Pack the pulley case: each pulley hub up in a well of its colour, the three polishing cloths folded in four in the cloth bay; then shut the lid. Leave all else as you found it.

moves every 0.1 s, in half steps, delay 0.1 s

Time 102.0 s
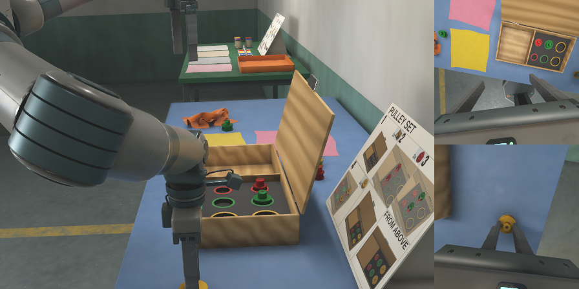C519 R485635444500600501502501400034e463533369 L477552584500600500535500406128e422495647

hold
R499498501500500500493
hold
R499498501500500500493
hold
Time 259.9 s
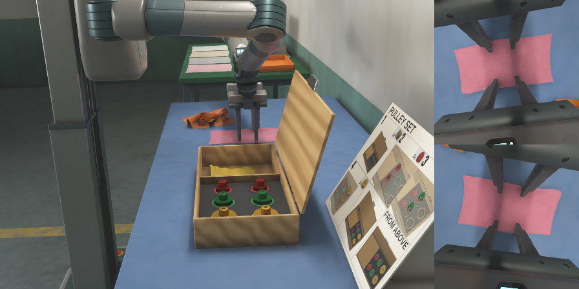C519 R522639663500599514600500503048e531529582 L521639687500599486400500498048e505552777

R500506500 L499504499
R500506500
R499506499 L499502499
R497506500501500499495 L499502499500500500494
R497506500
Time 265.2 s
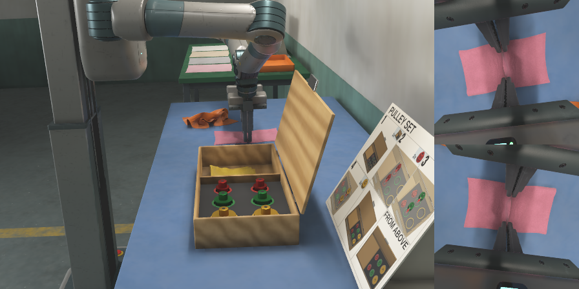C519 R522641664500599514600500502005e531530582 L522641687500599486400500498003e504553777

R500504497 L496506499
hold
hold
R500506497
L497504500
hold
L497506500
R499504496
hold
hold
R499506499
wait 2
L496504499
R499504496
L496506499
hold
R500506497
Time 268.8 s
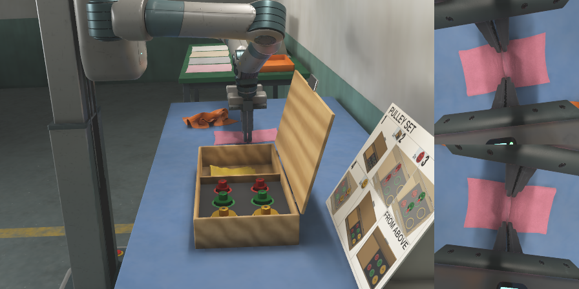C519 R522641664500599514600500502005e531530582 L521641687500599486400500498003e504553777

R499458499 L497460500
R496450499 L497450500
R496442499 L497442500
R497436497 L499434499
R496430499 L497430497
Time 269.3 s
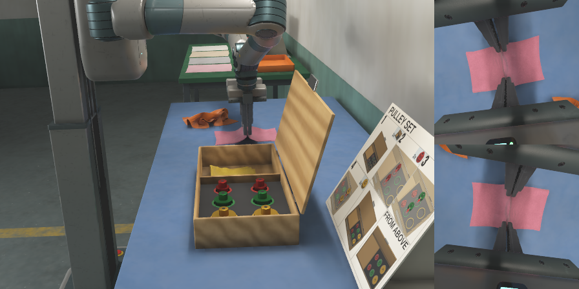C519 R522633664500599514600499502005e531525581 L521633687500599486400500498002e505549778

R496428499 L496428499
R493428499 L494428497
R493426499 L493426499
R493428499499500501500e493446496 L493428499e506454503
R493428499 L493428499
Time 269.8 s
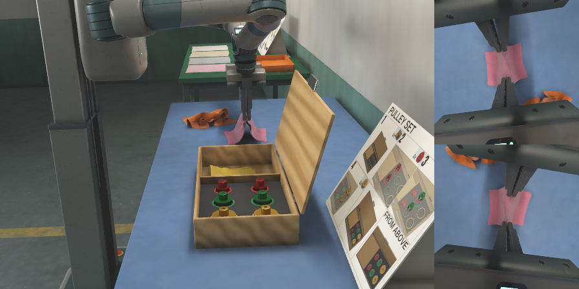C519 R521620664500599514600499502005e530515579 L521620687500599486400500498002e506542779

R492428500 L493428499
R492428500 L493428499
R493426499 L493426499
R493426499 L493426499
R491426497 L493426499
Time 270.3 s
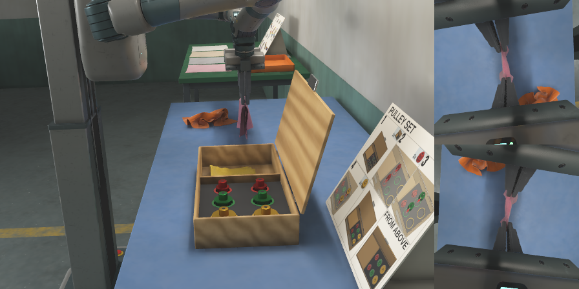C519 R520605664500599514600500502005e528505577 L520606687500599486400500497002e506533780

R493428499e487452493 L493428499
R493436499 L493434499
R494442500 L493442499
R493454499 L494452497
R496460499 L496462499
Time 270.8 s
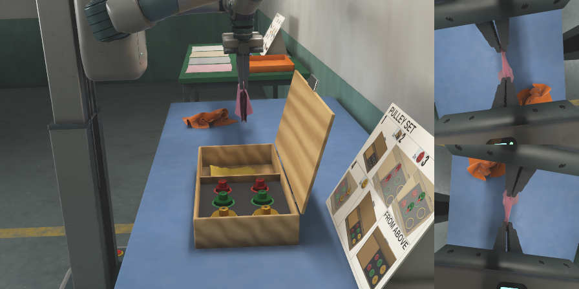C519 R519592664500599514600500502005e526495575 L519592687500599486400500498002e507525780

R496470499 L496472499
R496478499 L497478497
hold
hold
hold
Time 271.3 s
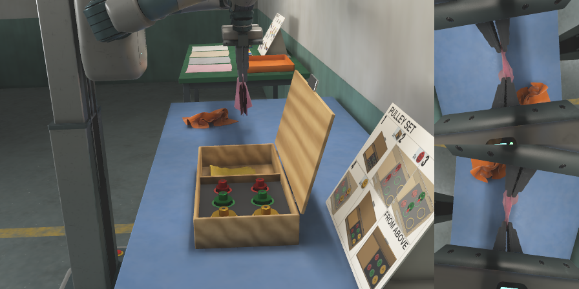C519 R519586664500599514600500502005e525492575 L519587687500599486400500498002e507521780

hold
R499498499
hold
hold
hold
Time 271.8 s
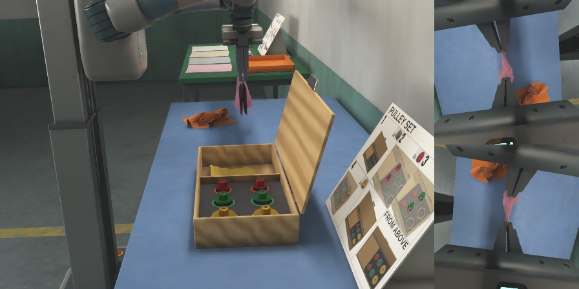C519 R519586664500599514600500502005e525492575 L519586687500599486400500498002e507521780

hold
hold
hold
hold
hold
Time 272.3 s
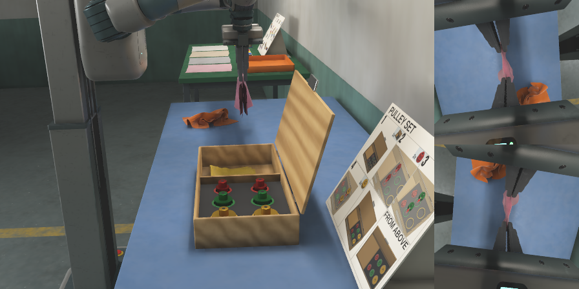C519 R519586664500599514600500502005e525492575 L519586687500599486400500498002e507521780

hold
hold
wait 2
B500499500
B500493500
B499484500
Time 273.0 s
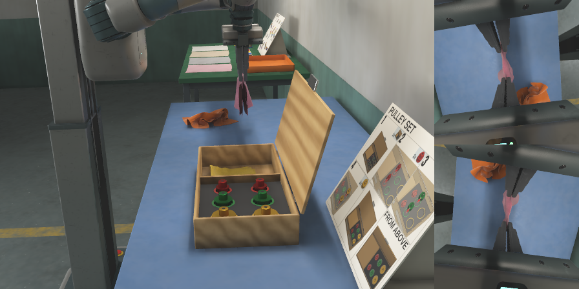C519 R519586664500599514600500502005e525492574 L519587687500599486400500498002e507521780

B498473500
R497498489501500499500 B498464500
R497498492 B498455500
B497447500
B497441501
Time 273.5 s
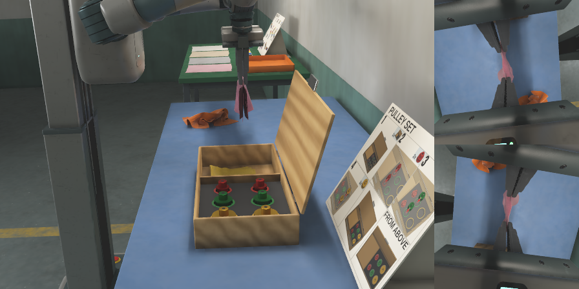C519 R519586648500599514600500502005e524492558 L518586671500599486400500498002e507521764

B497437501
B496434500
B496432500
B496431500
B497432500
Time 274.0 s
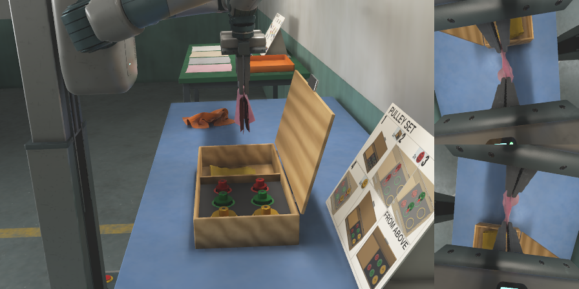C519 R518586614500599514600500503005e523492525 L517587637500599486400500497002e505521730

B497436500
B497441500
B497447500
L496498504 B497454500
B498462500
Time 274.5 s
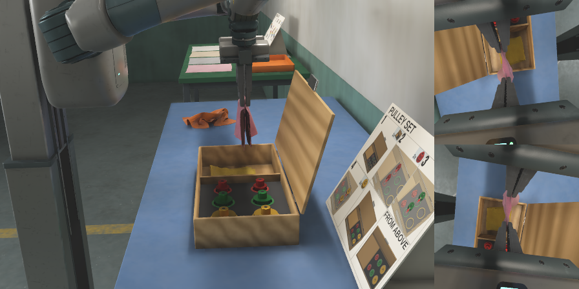C519 R517586578500599514600500503005e522492487 L516586601500599487400500497002e504521692

B498471500
B499481500
B499491500
R497498506
hold
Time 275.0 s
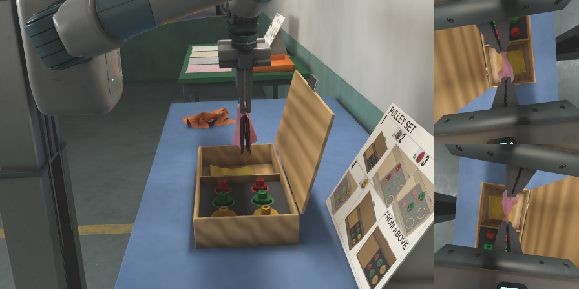C519 R516586566500599514600500503005e522492478 L516586589500599487400500497002e503521683

hold
hold
hold
hold
hold
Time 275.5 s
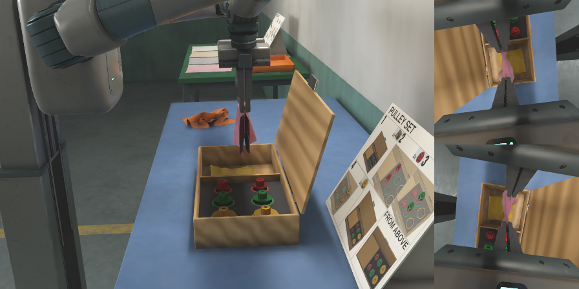C519 R516586567500599514600500503005e522492478 L516586590500599486400500497002e503521683

hold
hold
hold
hold
hold
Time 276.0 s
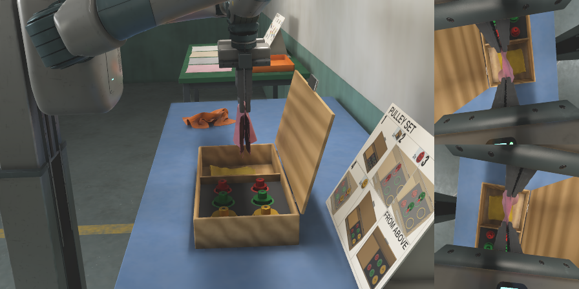C519 R516586567500599514600500503005e522492478 L516586590500599486400500497002e503521683

R500500497500500497500 L500500497500500497500
R504502499 L504502499
R508506497501500493500 L508506497501500493500
R513508498501500490500 L513508498501500490500
R517512497500500486500 L517512497500500486500
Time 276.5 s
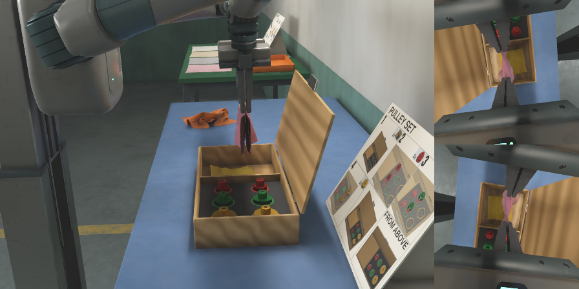C519 R517587567501599514600498503005e522492478 L516587590502599486400501497002e503521683

R521514496500500483500 L521514496500500483500
R525518497500500480500 L527516495500500480500
R530520495500500477500 L530518495500500477500
R532522495501500476500 L532520495501500476500
R532522495501500476500 L532522495501500473500
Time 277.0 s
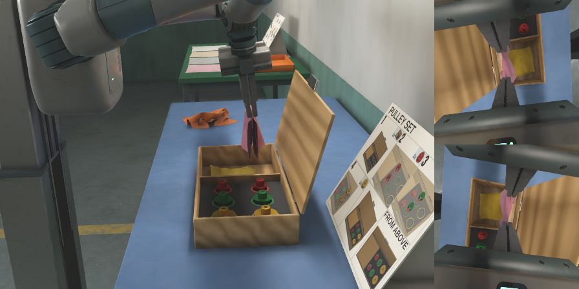C519 R522590567513598514599487503005e522492479 L521590590512598486401512497002e504523683

R531524497501500476500e504506516 L532526495500500475500
R530530495501500476500e507516515 L530530495501500476500
R525538497500500480500e510524515 L525538497500500480500
R521548498500500486500e513538515 L523546497501500484500
R518550498500500489500 L518550498500500489500
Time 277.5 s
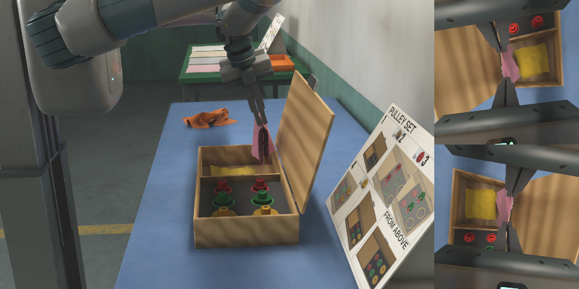C519 R528596566528595514596472503005e523494482 L527596589528595487404528498002e504528682

R514548497 L516548498
R510540498500500494500 L510542498500500494500
R507534499501500496500 L507534499
R504526499 L503524497
R503518497500500497500 L501516499500500497500
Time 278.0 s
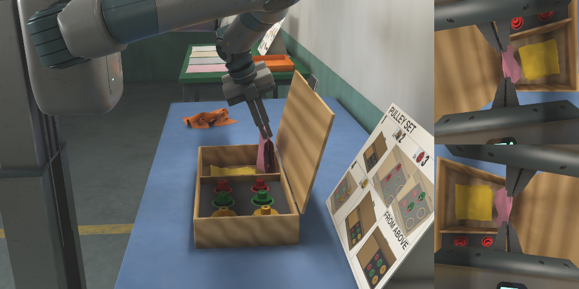C519 R531605566532594514594467503005e526501484 L531605589533594487406533497002e504535682

hold
L499504499
L499500499
hold
hold
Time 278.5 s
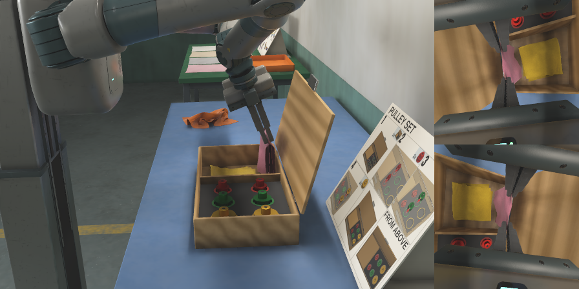C519 R532607566533593514594466503005e526503484 L531608589534593487406534497002e503537682

hold
hold
hold
hold
hold
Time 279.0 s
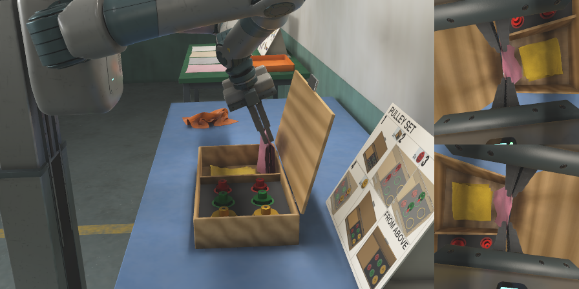C519 R532607566533593514594466503005e526503484 L531608589534593487406534497002e503537682

R496502499 L496502499
R494506500 L496506499
R493512499 L493512499
R490516499 L490516499
R483520497501500501500 L482520499501500501500
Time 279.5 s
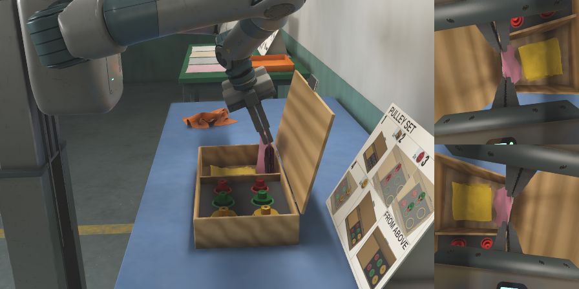C519 R531608566533593514594466503005e526504485 L531609589534593487406534497002e503537682

R473522499501500504500 L475520497500500503500
R463522498500500508500 L463522498501500507500
R455522498499500510500 L455522498500500508500
R452524498500500511500 L452524498500500511500e499510501
R450526496500500511500 L450526499499500513500
